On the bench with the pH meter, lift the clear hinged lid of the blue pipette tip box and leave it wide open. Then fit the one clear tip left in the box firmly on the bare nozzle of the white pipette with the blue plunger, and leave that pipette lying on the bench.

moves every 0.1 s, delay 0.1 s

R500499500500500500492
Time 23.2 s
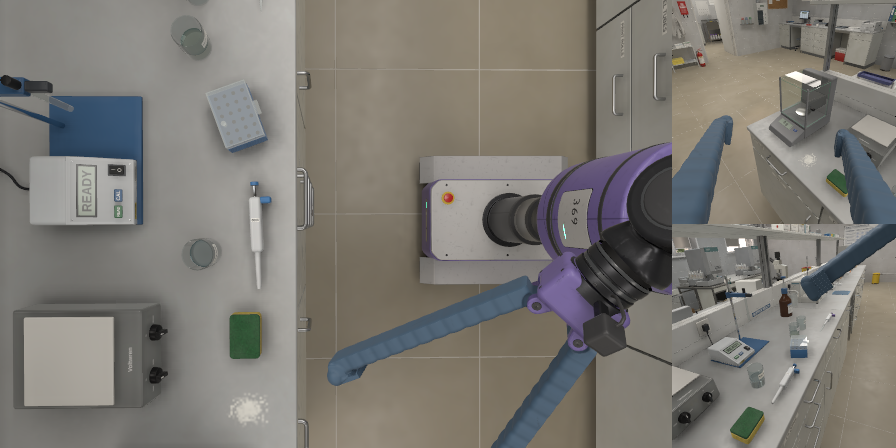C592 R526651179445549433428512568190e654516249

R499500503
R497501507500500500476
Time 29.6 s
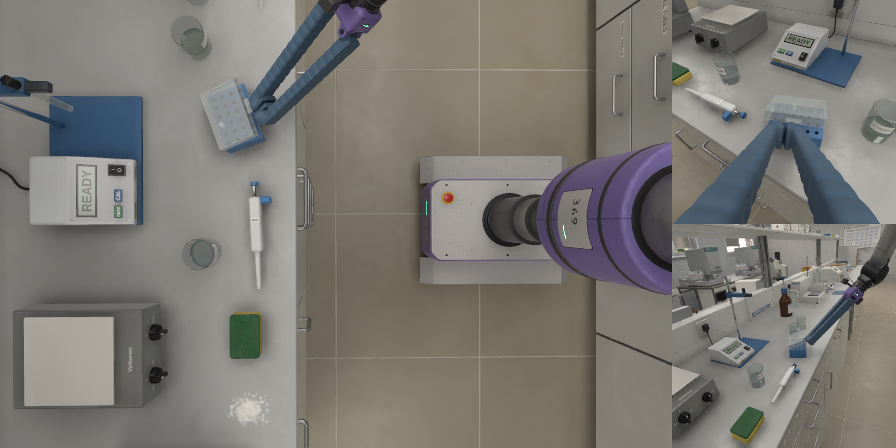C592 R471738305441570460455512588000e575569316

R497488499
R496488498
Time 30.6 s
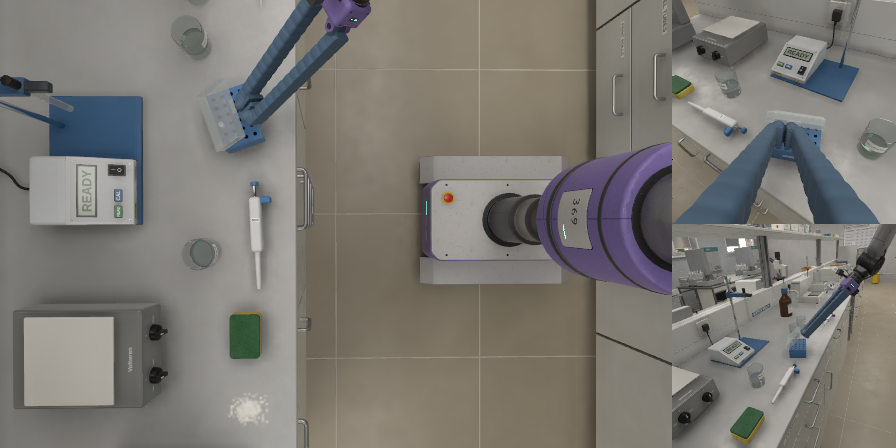C592 R465729303441570460455512588000e577564311

R495493498
R495493498
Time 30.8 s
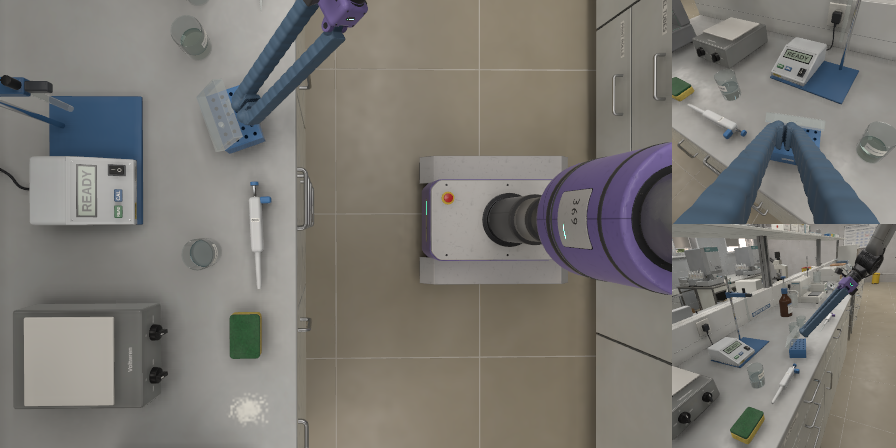C592 R464727303441570460455512588000e576564310

R494493498
R494494497
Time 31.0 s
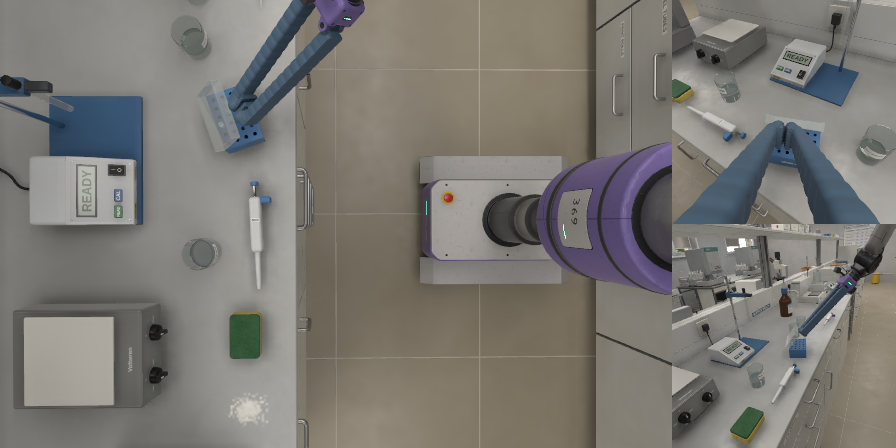C592 R463726302441570460455512588000e576564310

R494494497
R494494498
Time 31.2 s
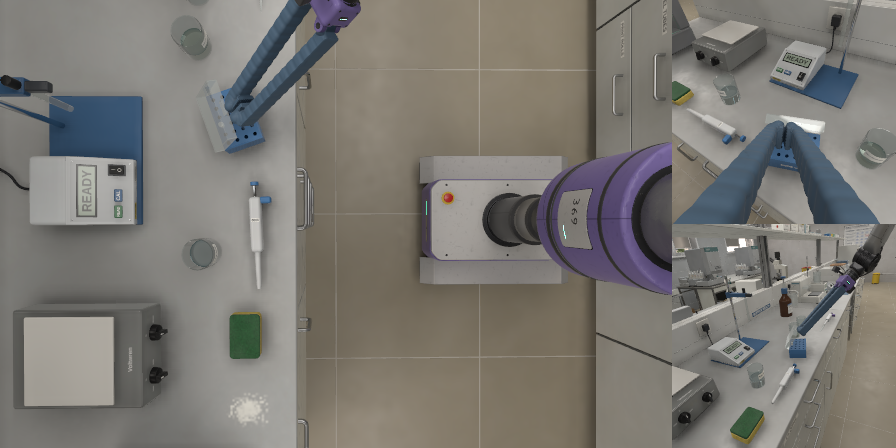C592 R461725302441570460455512588000e576564309

R494494498
R494495497
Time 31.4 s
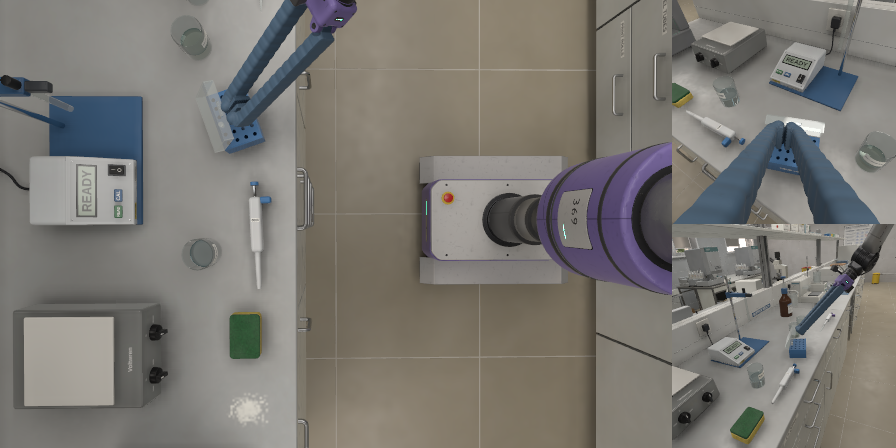C592 R460724301441570460455512588000e576563308

R494495497
R494495498
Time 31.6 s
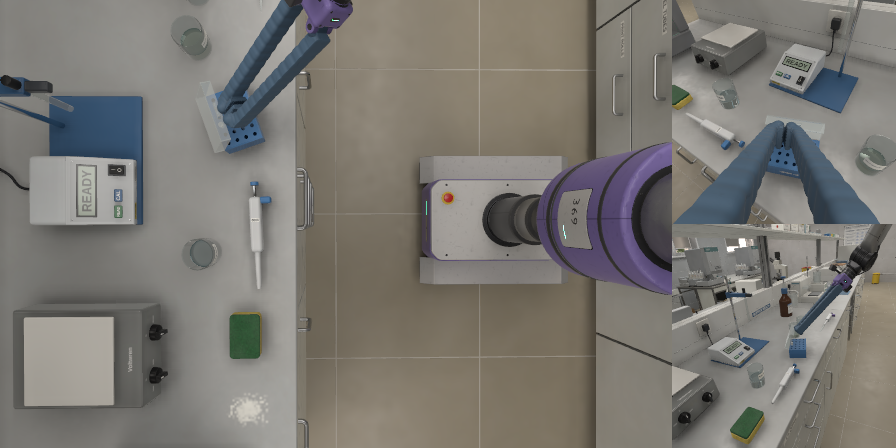C592 R458724301441570460455512588000e575563307

R494495498
R493496498
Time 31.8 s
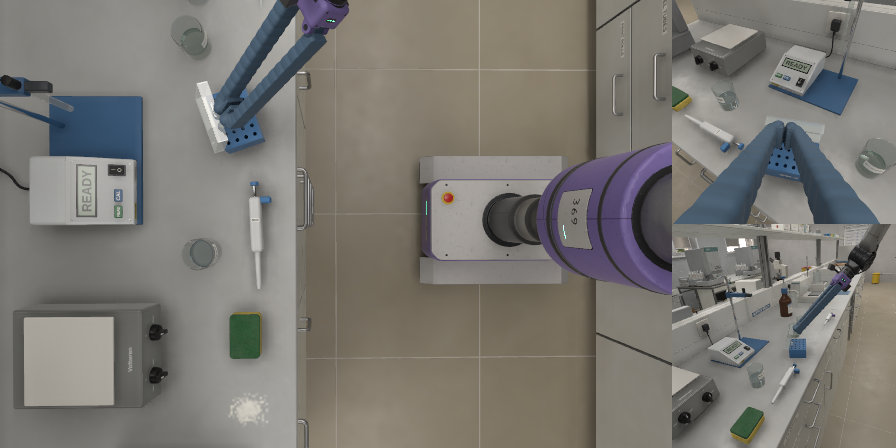C592 R456723300441570460455512588000e575563307

R493496497
R494496497
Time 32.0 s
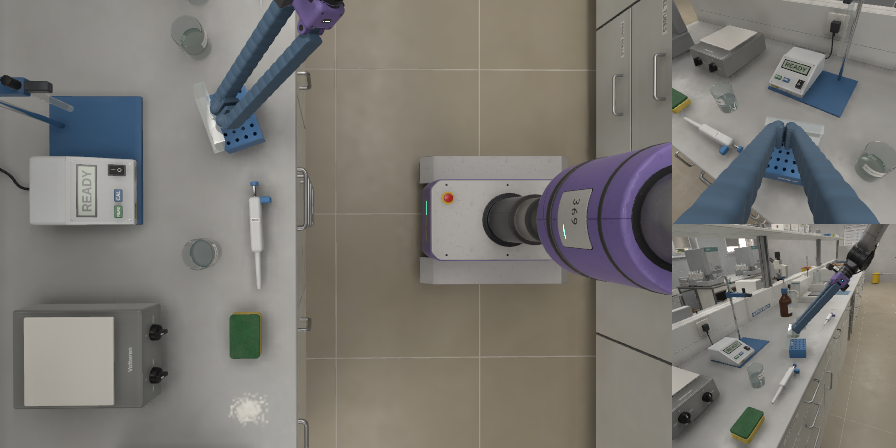C592 R455723300441570460455512588000e574564306

R494496497
R493497497
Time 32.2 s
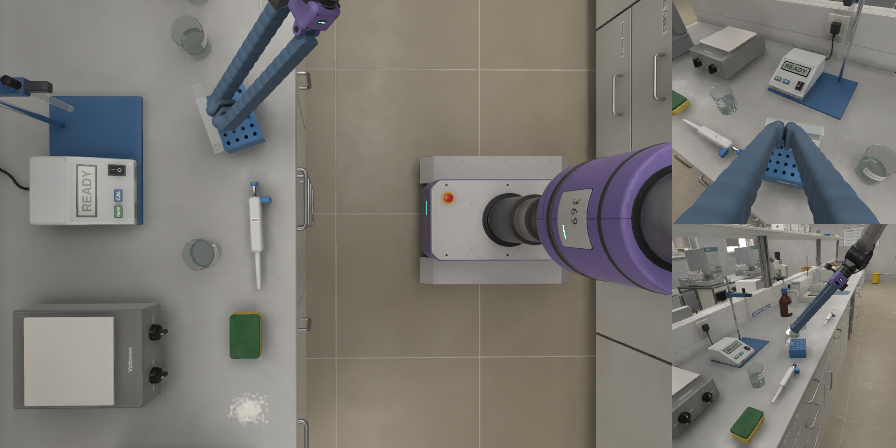C592 R453722299441570460455512588000e573564305

R493497498
R494498498
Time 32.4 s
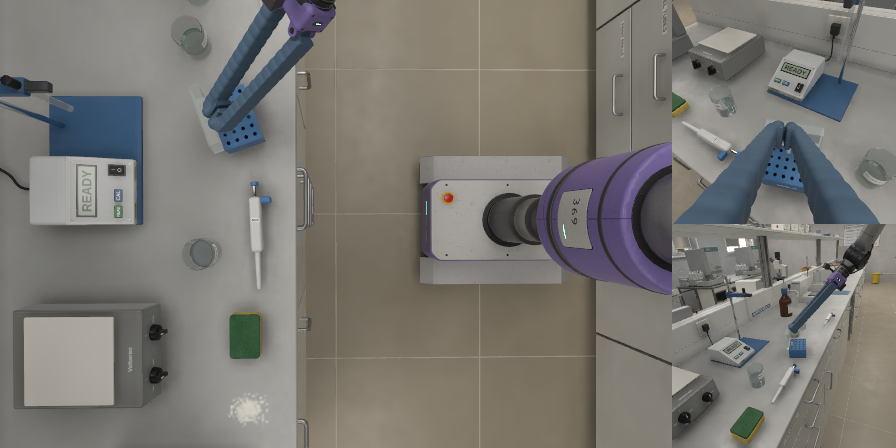C592 R451722298441570460455512588000e573564305

R494498497
R493499497
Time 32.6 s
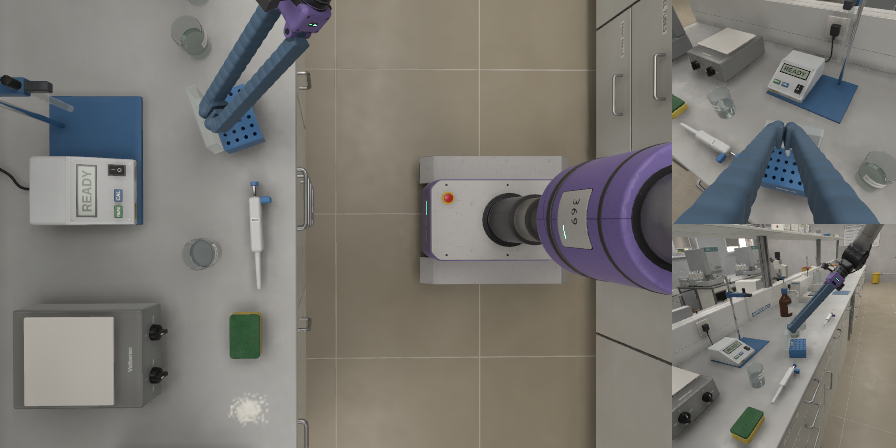C592 R450722298441570460455512588000e572565304

R493499497
R493499497
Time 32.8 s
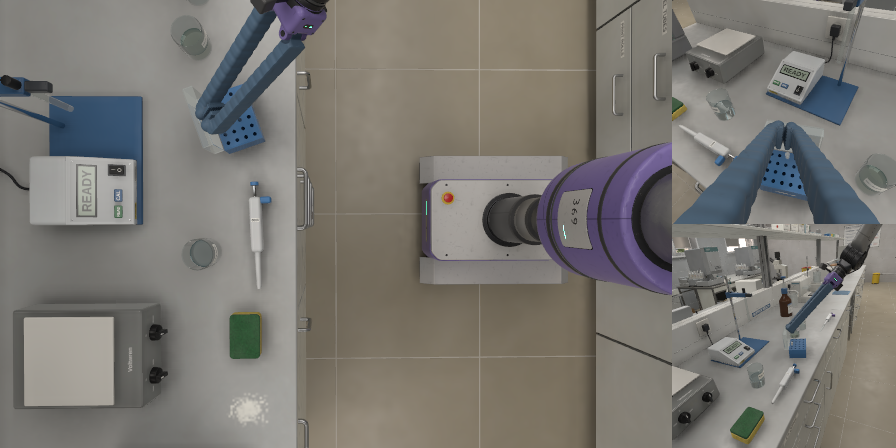C592 R448722297441570460455512588000e571565304

R493499497
R493499497
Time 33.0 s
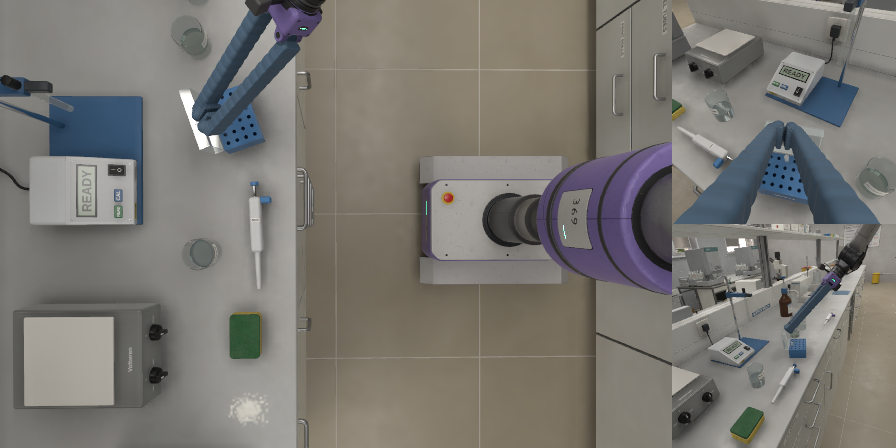C592 R447722296441570460455512588000e570566304

R494500498
R494500498
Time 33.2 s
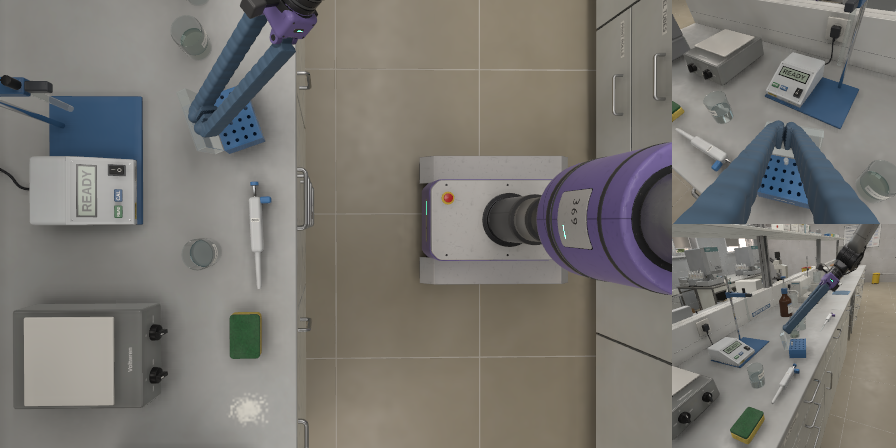C592 R445723296441570460455512588000e569567303

R495500498
hold
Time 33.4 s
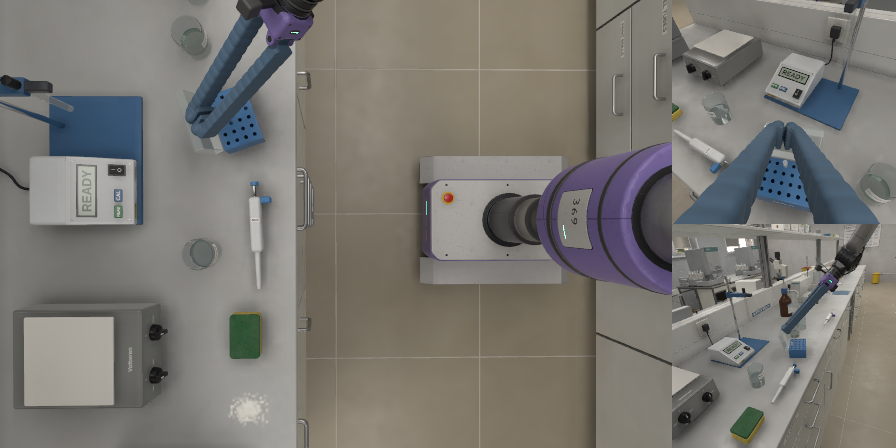C592 R444723296441570460455512588000e568568303

hold
hold
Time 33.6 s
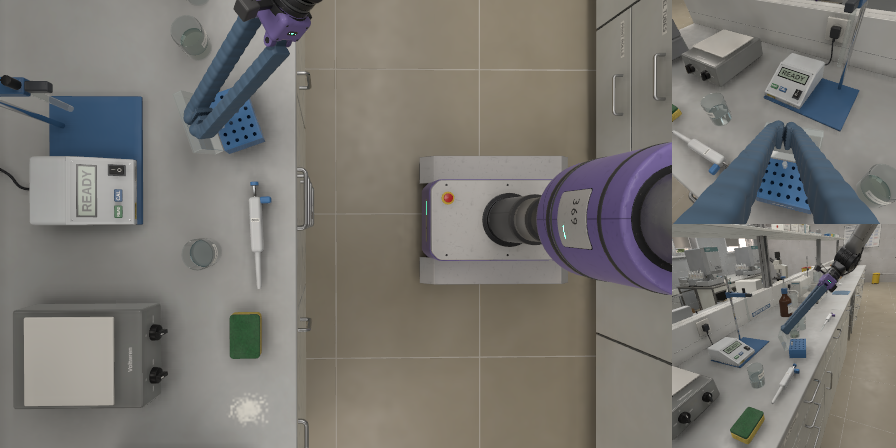C592 R443723296441570460455512588000e568568303

hold
R503495500
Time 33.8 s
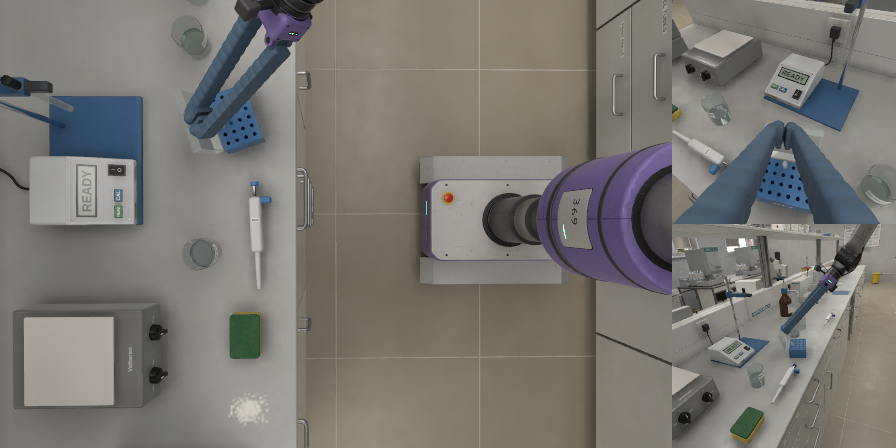C592 R443723295440570460455512588000e568568303

R506490501
R512481502500497500500
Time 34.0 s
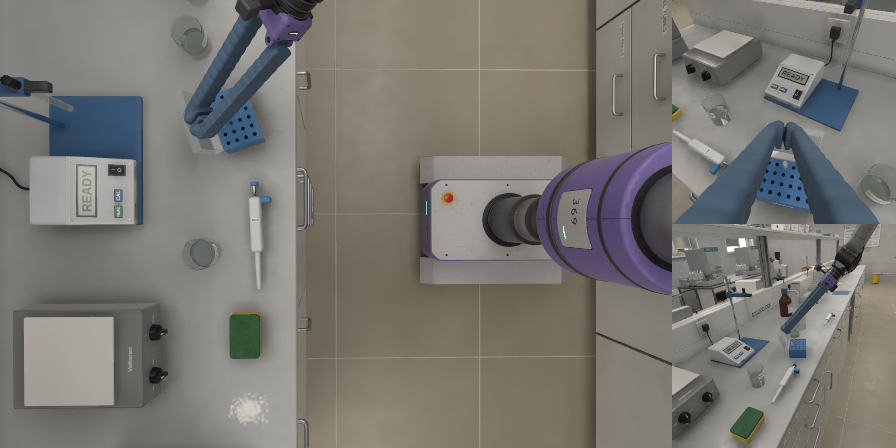C592 R444722296440570460455512588000e569566303

R516475500501493501540
R521475489501486501540
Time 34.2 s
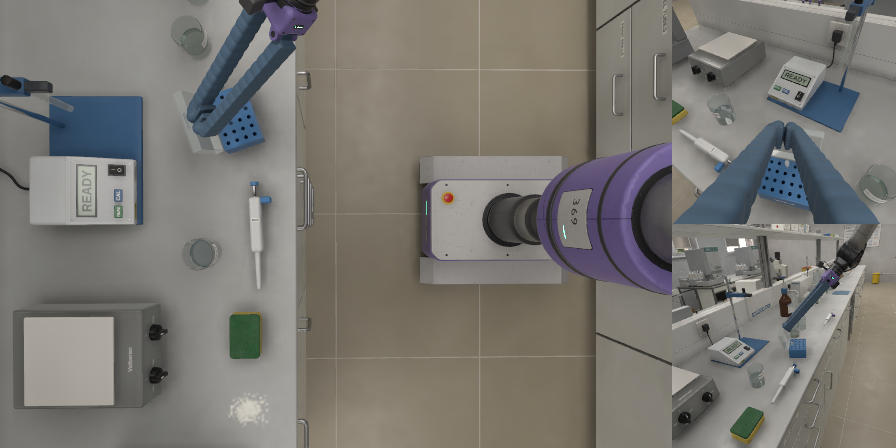C592 R449715295443569456449511585013e572563303

R525479473501478501540
R523489462502474502536
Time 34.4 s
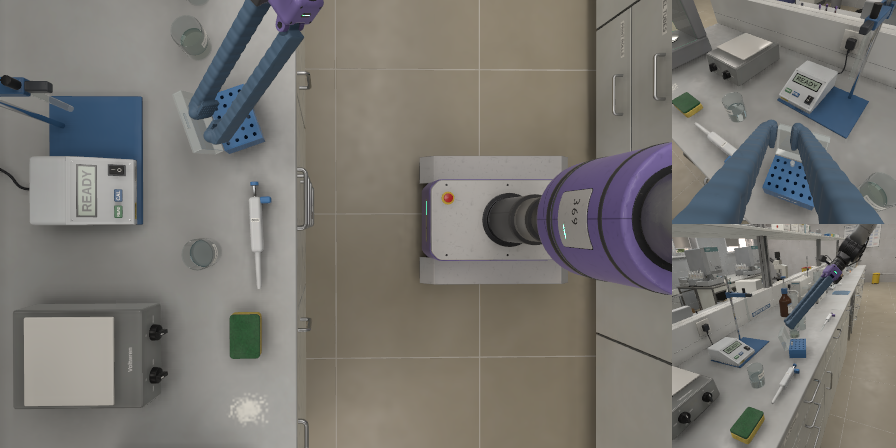C592 R453712290448570450438509578043e574562303

R519499455502473502500
R516505451501473502500
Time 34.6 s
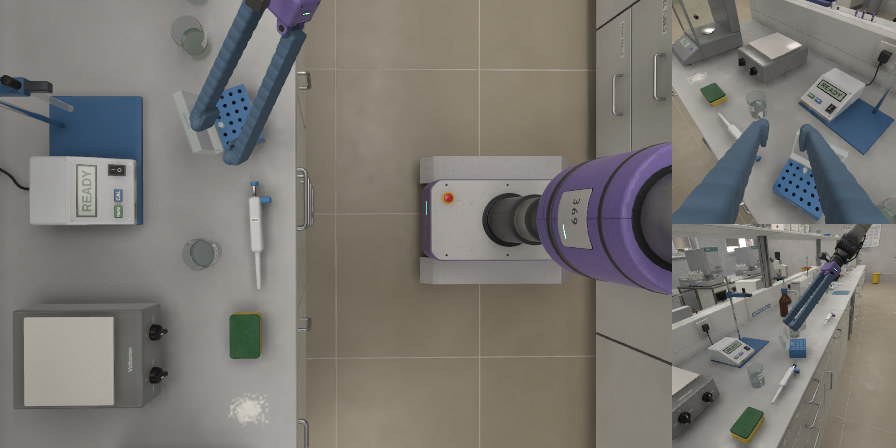C592 R457712281458570443424506564062e571564302

R515508452501473502500
R515513454501473502500
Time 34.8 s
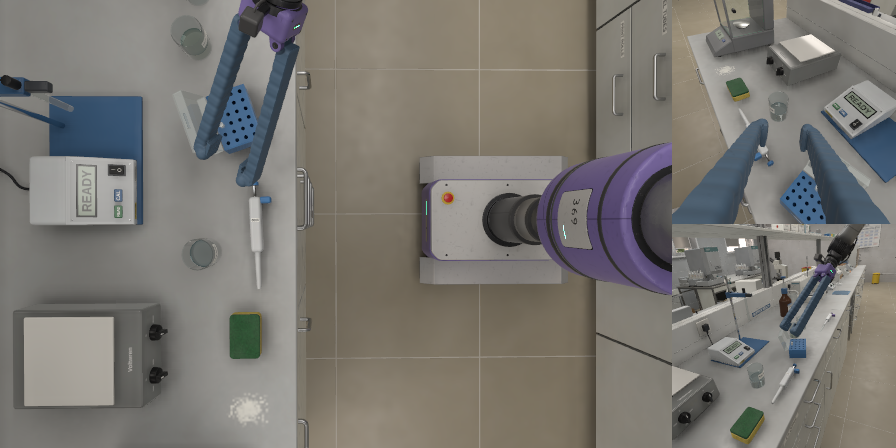C592 R460714270469571436412505548062e566568300

R514519456501474502500
R511527462501475502500
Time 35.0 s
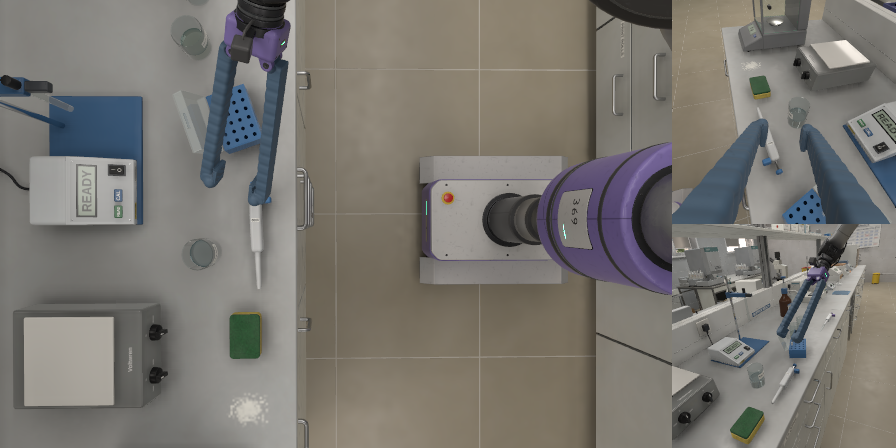C592 R463718260481571433404503529062e559574297

R509531468501476502500
R506531478501480502500
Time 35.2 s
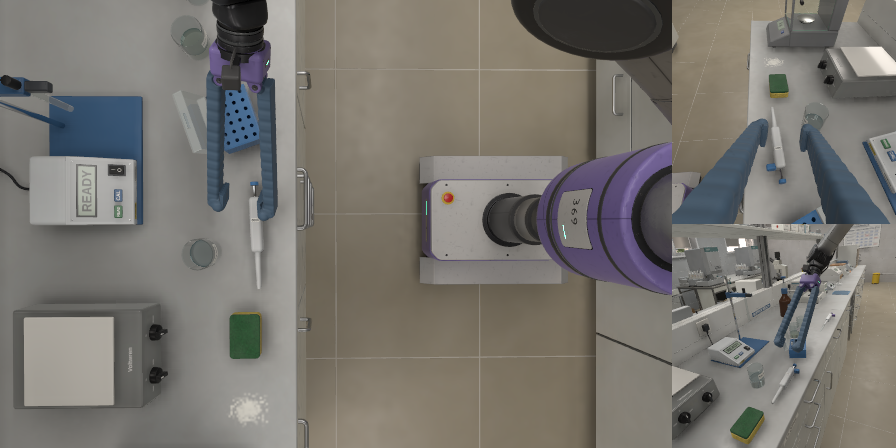C592 R465725253494572431401502511062e552583294

R504527486501485502500
R503518493500492501500
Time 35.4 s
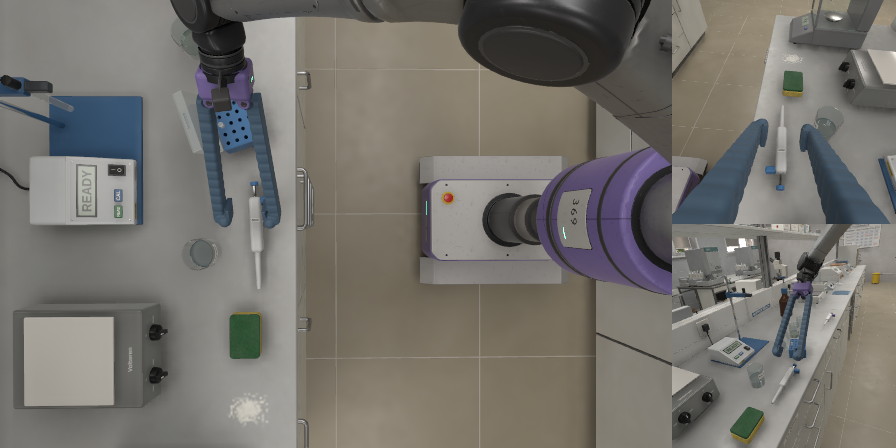C592 R466732250502573432400501498062e546591292

R502511496500497501500
hold
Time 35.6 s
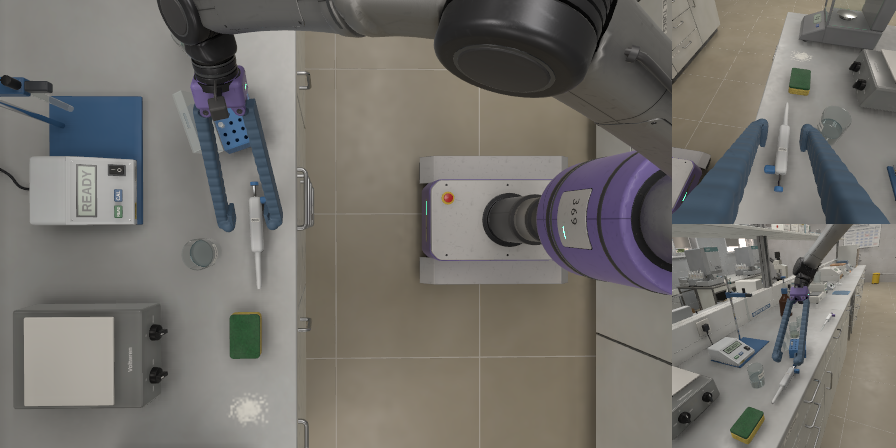C592 R466735249504573432400500495062e544594292

R501500500
hold
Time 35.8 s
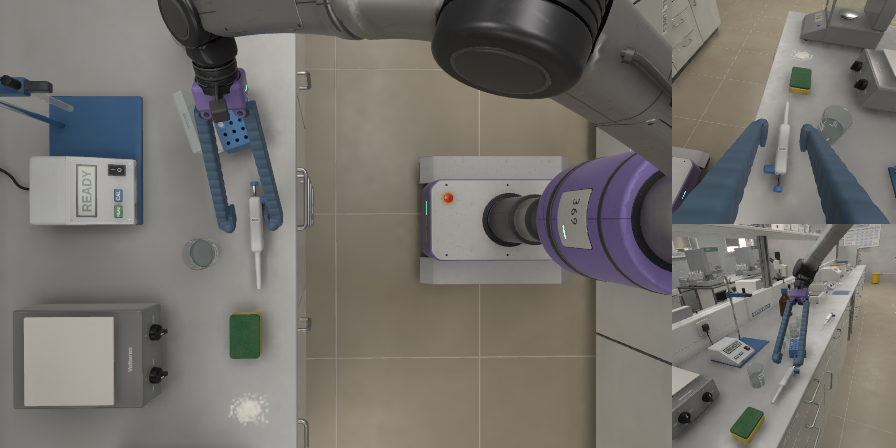C592 R466735249503573432400500495062e544594292

hold
R501502497
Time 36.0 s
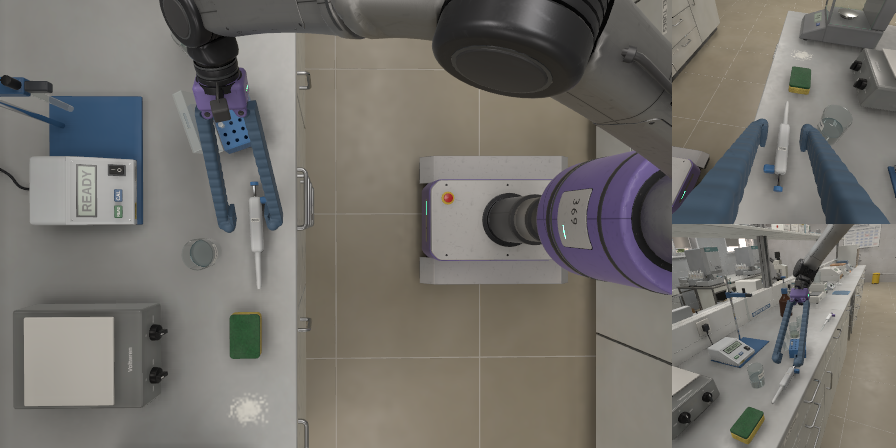C592 R466736249503573432400500496062e544593292

R501507493
R501515488
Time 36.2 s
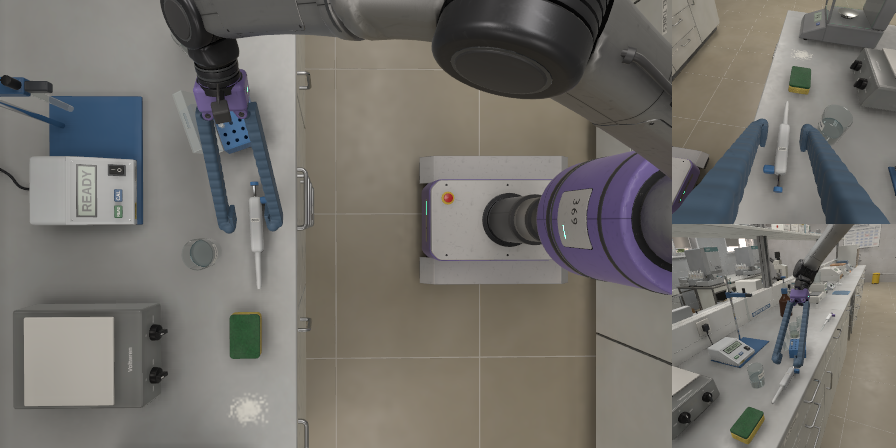C592 R466738247503573432400500496062e544594291

R501522486499501500500
R501523488
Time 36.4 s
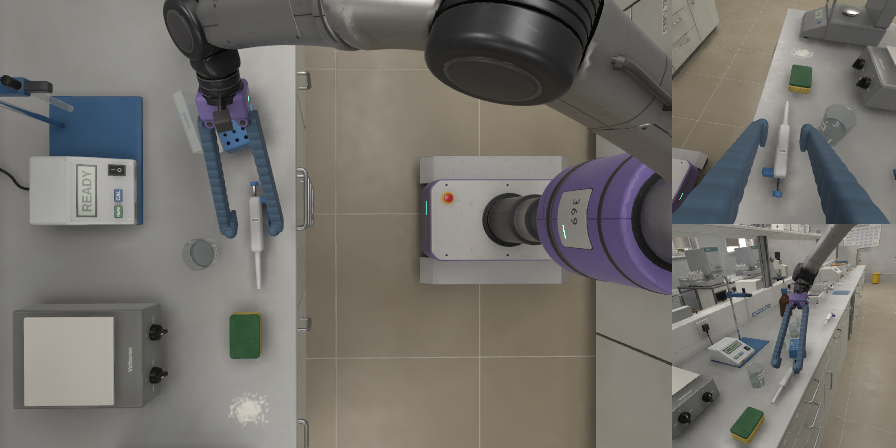C592 R466744244503572431400500496062e542597290

R501520492
R502514496
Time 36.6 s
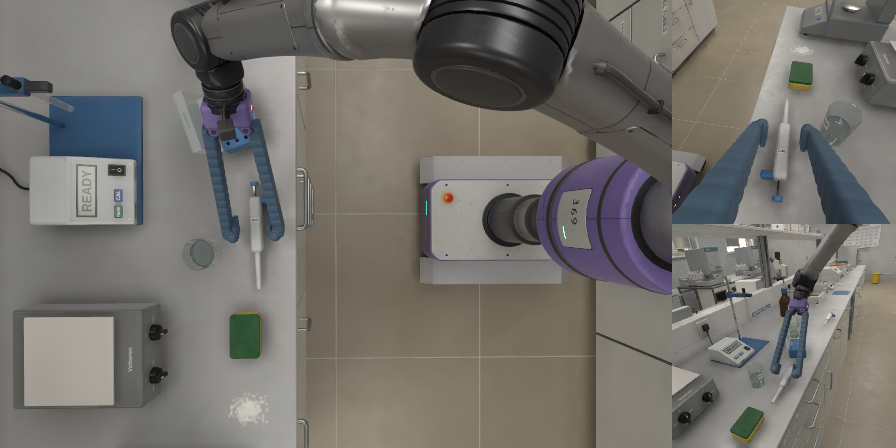C592 R466749242503572431400500496062e540600290

R501509498
hold
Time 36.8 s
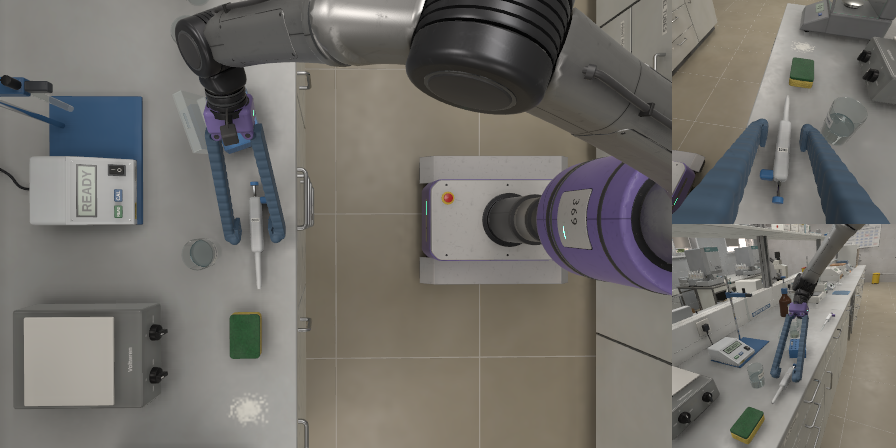C592 R466750242503572431400500496062e540601290

R501499499
hold
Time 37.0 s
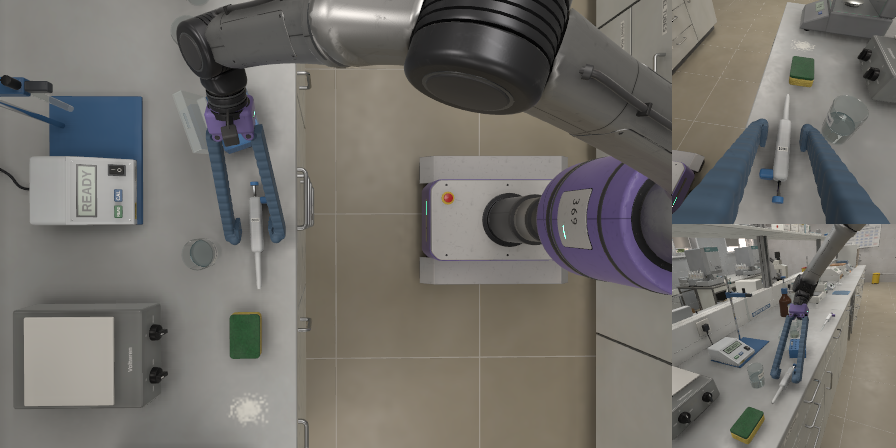C592 R466750242502572431400500496062e540601290

R501498500501500500460
R501498500501500500460
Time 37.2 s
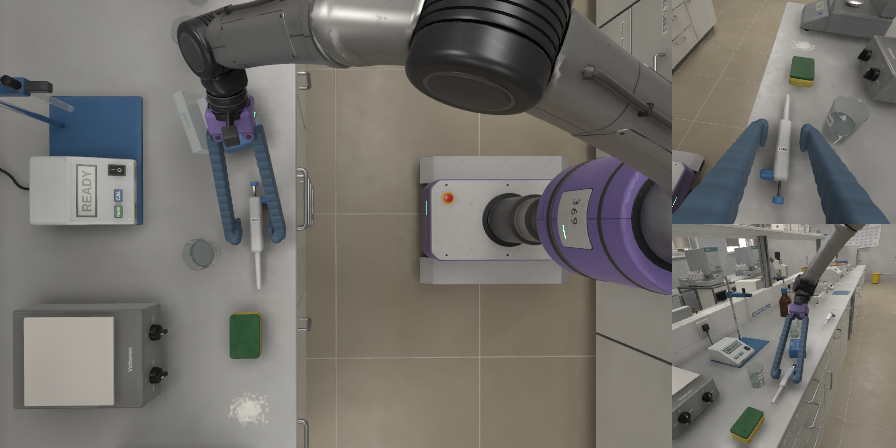C592 R466750242502573431400500496053e540601290

R501498500500500500460
R501498501500500500460
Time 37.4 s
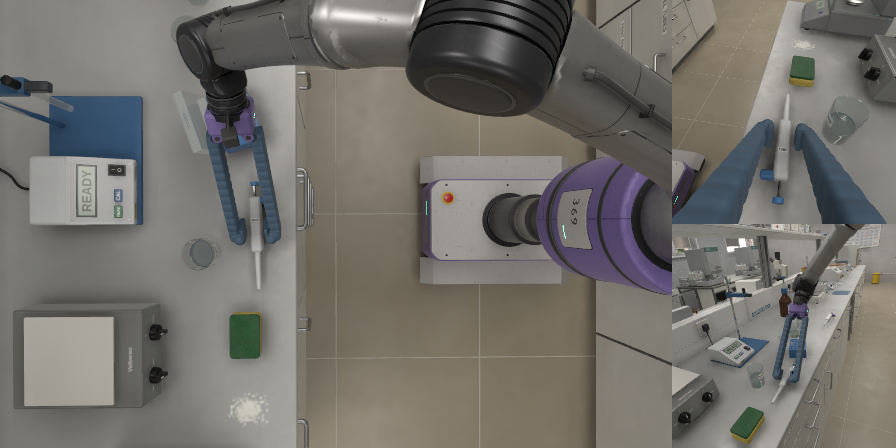C592 R466750242502573431400500496025e540601289

hold
hold
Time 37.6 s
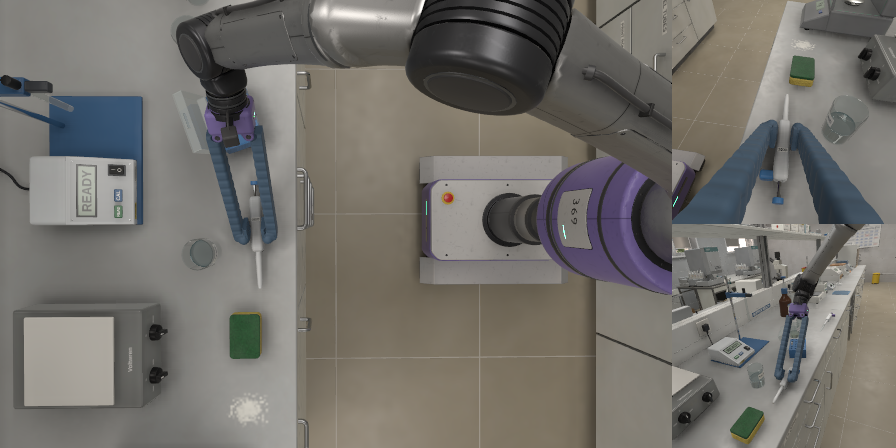C592 R466750242503573431400500496025e540601289

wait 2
R501494500
R501488500
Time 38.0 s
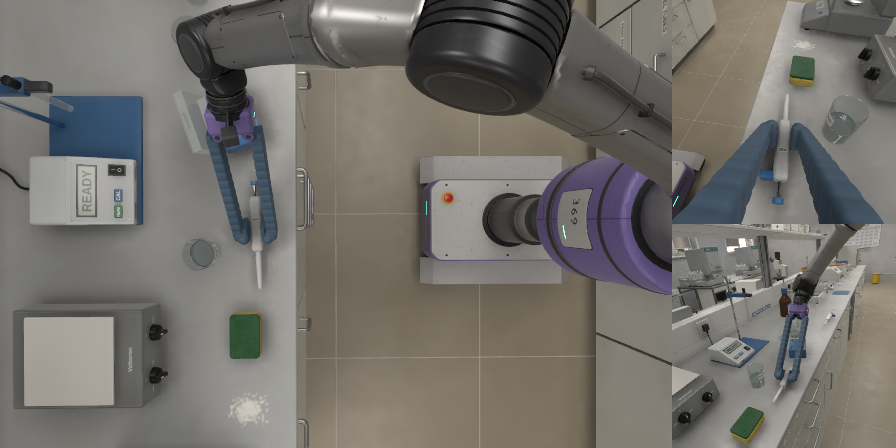C592 R466750242503573431400500496025e540600289

R501478501
R500470503502499501500
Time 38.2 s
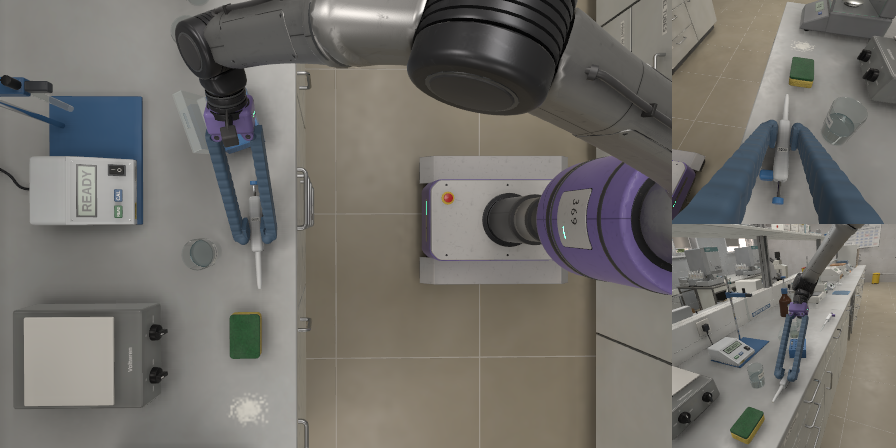C592 R466746242502573431400500497025e541598289

R499465507509495504500
R499463510516492507500
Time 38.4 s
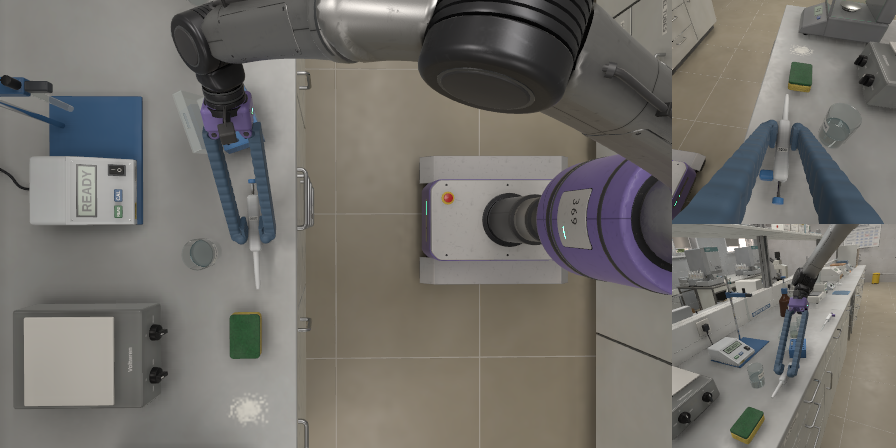C592 R466741243502575433400498495025e544590287

R498464514521491509500
R497466518524491510500
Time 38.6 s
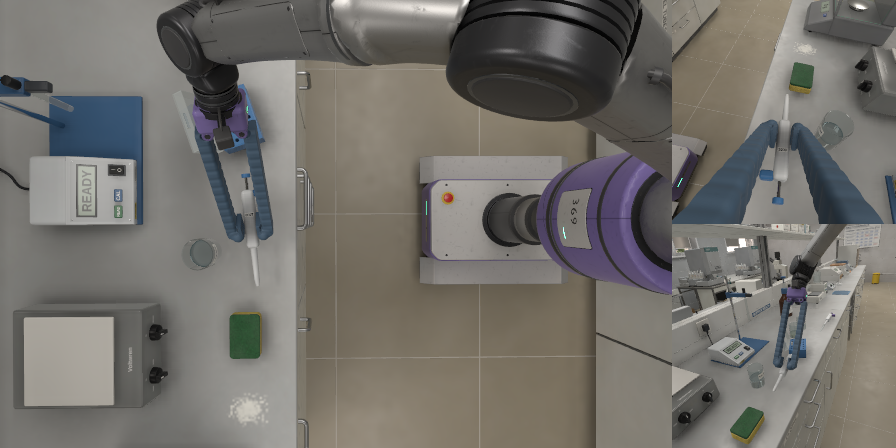C592 R465733246501583444401493489025e550578279

R495468522525490511500
R494470524525489511500
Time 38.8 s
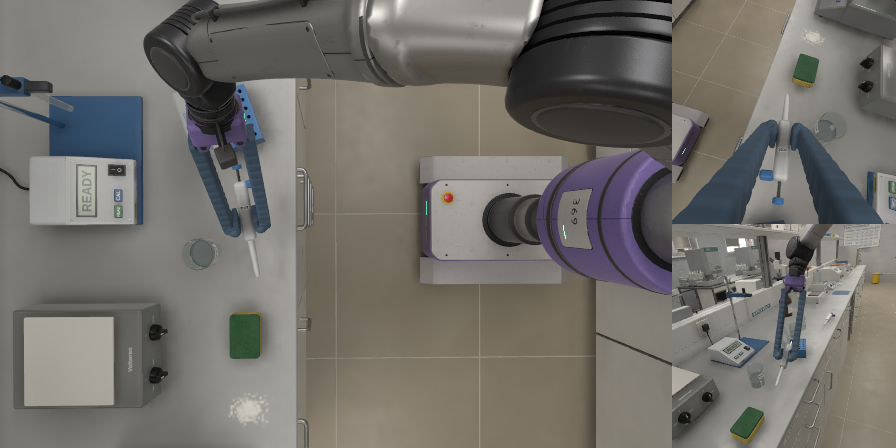C592 R464726250497591459403488481025e557567271

R494472526524490510500
R493475528524490510500
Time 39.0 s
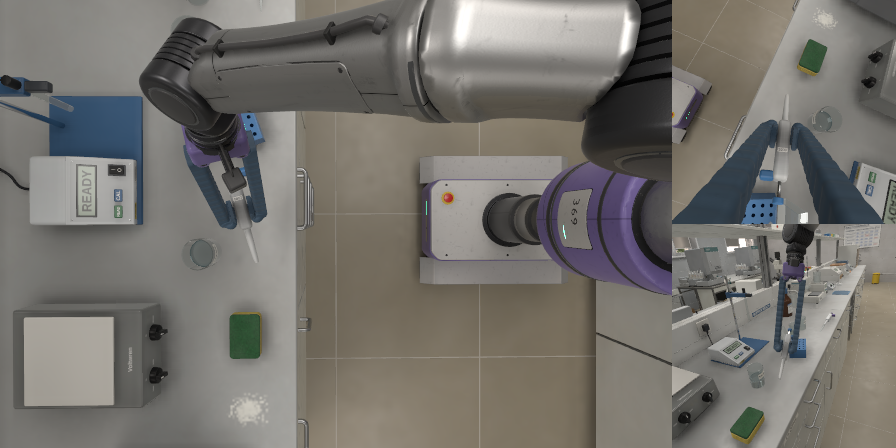C592 R462719257490597479407484468025e564558264

R493476529524490511500
R493477529524491511500
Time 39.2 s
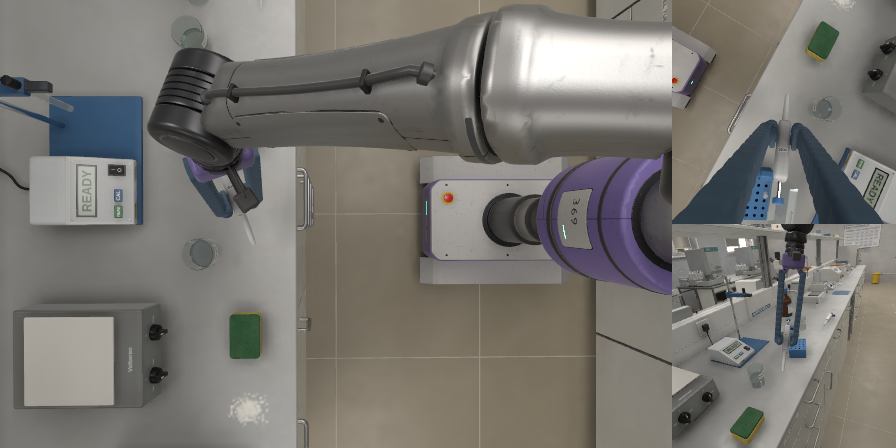C592 R461715262485598491410483460025e570552259

R494479526522492509500
R494482523519493508500
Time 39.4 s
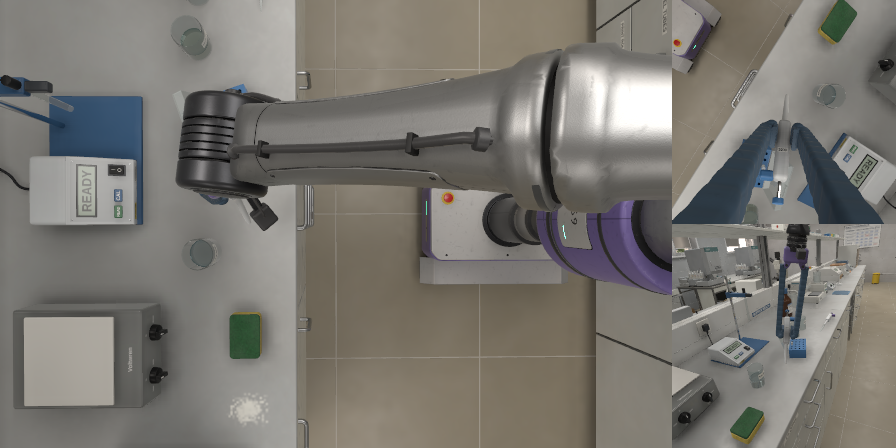C592 R460711268477597507414482452025e575547254

R494484521517493507500
R496486519516494506500
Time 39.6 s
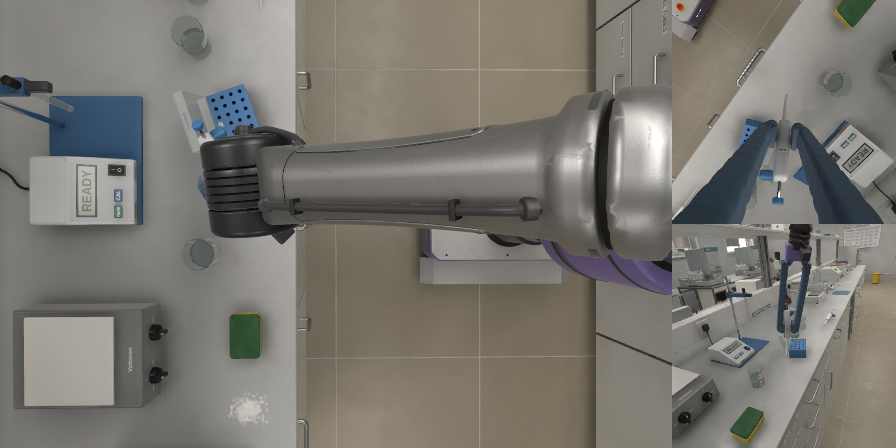C592 R458707274469593520419485443025e578545251

R496487517514495506500
R496489516513495506500
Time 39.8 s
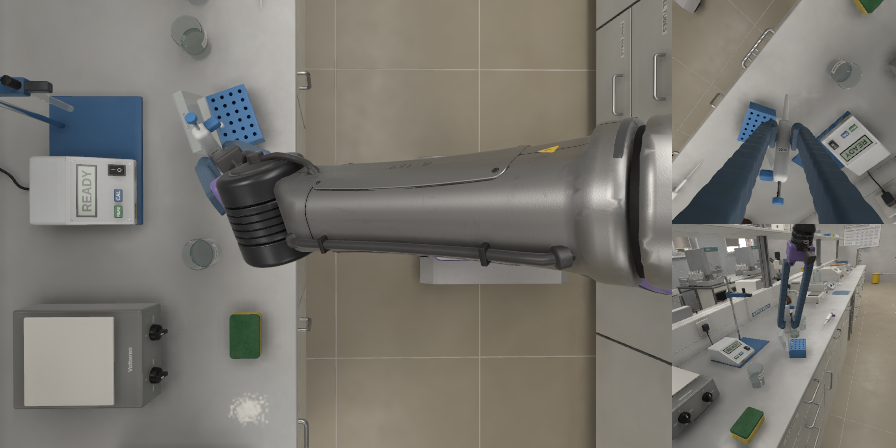C592 R457704277464589528422487439025e580543248

R496490517513495506500
R496493517512496506500
